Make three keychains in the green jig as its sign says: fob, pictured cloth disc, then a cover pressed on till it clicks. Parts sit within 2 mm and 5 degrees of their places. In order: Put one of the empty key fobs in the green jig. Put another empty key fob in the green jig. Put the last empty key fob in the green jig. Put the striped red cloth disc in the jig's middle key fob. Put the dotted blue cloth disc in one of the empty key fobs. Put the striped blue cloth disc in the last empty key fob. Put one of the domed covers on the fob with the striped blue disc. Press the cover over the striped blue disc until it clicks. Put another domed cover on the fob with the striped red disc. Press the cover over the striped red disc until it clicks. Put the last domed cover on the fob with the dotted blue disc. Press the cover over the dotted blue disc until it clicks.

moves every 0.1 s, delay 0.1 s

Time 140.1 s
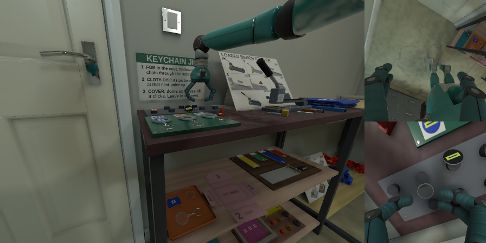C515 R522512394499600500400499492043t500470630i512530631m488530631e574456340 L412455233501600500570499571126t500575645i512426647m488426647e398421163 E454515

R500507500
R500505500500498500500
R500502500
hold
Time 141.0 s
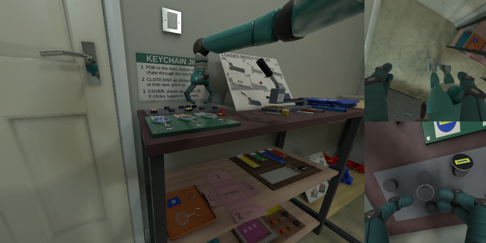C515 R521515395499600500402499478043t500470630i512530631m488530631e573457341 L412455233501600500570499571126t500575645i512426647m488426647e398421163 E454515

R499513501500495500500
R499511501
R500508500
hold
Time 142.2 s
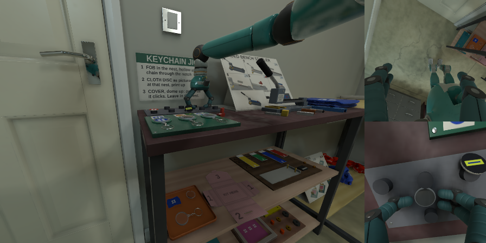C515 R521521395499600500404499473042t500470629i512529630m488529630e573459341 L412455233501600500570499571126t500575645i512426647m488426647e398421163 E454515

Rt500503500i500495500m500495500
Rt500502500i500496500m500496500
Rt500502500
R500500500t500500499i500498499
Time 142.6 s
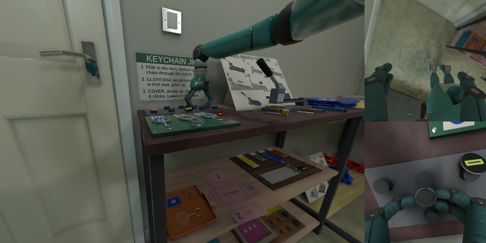C515 R521520395499600500404499473032t500475630i512524631m488523631e573459341 L412455233501600500570499571126t500575645i512426647m488426647e398421163 E454515

Rt500505497i500494498m500495498
R500499500t500509495i500491496m500492496
R500495500i500492497
R500490500t500510496i500491497m500492497
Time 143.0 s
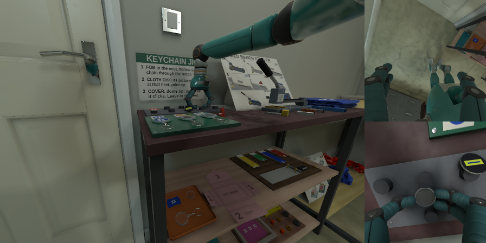C515 R521520395499600500404499473031t500475629i512523631m488522630e573459341 L412455233501600500570499571126t500575645i512426647m488426647e398421163 E454515

R500484500t500509496
R499480498t500508496i500492497m500493497
R492480486500499500500t500508497m500494498
R484483471500498500500t500507497i500493498
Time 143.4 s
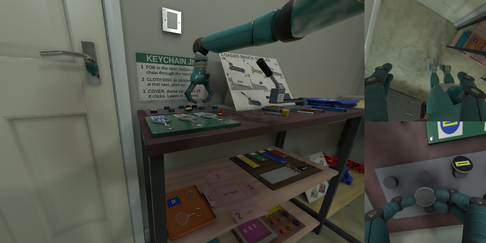C515 R521513394499600500404499473031t500474630i512523631m488522630e573457341 L412455233501600500570499571126t500575645i512426647m488426647e398421163 E454515

R478490460500498500500i500494498m500495498e507488495
R475497454500498500500t500506497e504491497
R473500452500498500500
R473500452500498500500i500495498
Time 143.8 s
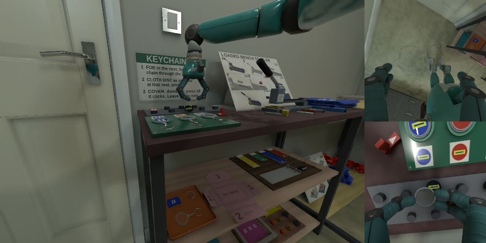C515 R508509375499600501405500469031t500474630i512523631m488522631e573453337 L409455231501600500570499571126t500575645i512426647m488426647e396421161 E454515

R473500452499498500500t500505498m500496499
R472500451499497500500
R473500451499497500500
R473500452
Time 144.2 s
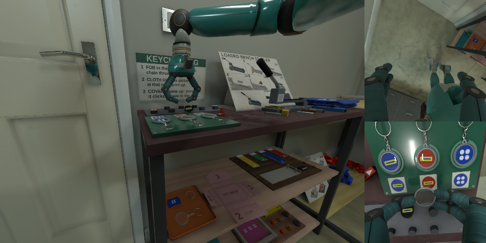C515 R496510354500600501406500466031t500474630i512523631m488522631e570454338 L409455231501600500570499571126t500575645i512426647m488426647e396421161 E454515

R474500455499498501500e478504507
R477502459499498500500e478503506
R483509469500498500500
R490516481
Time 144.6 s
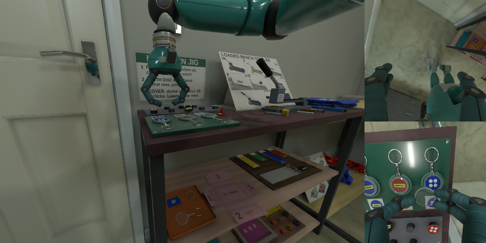C515 R489510337500600501407500463031t500474630i512523631m488522631e565455343 L412455233501600500570499571126t500575645i512426647m488426647e398421163 E454515

R495516492
R499512497
R500506500
hold
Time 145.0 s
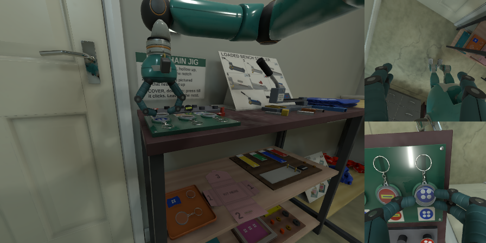C515 R487516334500600501407500463031t500474630i512523631m488522631e561458344 L412455233501600500570499571126t500575645i512426647m488426647e398421163 E454515

hold
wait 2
R499502500
R499504500
R499504500
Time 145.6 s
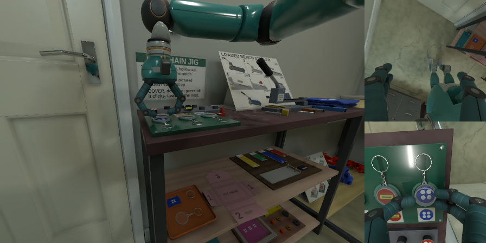C515 R487517334499600501407500463031t500474630i512523631m488522631e561458344 L412455233501600500570499571126t500575645i512426647m488426647e398421163 E454515

R499503500
hold
hold
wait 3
Rt500502499i500498499m500498499
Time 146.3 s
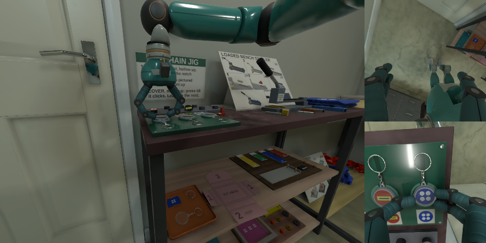C515 R487518334499600501407500463031t500474630i512523631m488522631e561459344 L412455233501600500570499571126t500575645i512426647m488426647e398421163 E454515

Rt500501500i500499500m500499500
Rt500498500i500502500m500502500
Rt500497500i500503500m500503500
Rt500495500i500505500m500506500
Rt500497500
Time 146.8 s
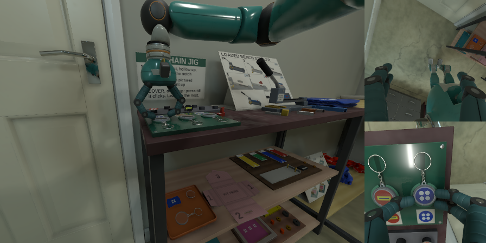C515 R487518334499600501407500463035t500472630i512525631m488524631e561459344 L412455233501600500570499571126t500575645i512426647m488426647e398421163 E454515

hold
hold
hold
hold
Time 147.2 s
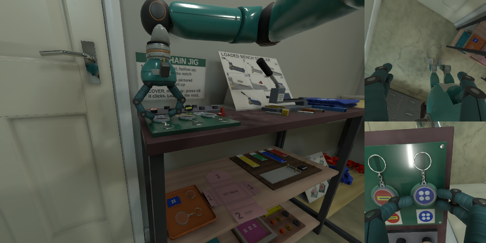C515 R487518334499600501407500463041t500470630i512528631m488528631e561459344 L412455233501600500570499571126t500575645i512426647m488426647e398421163 E454515

hold
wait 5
R496499498499500503500
R492497496498500505500
R488495494497500507500
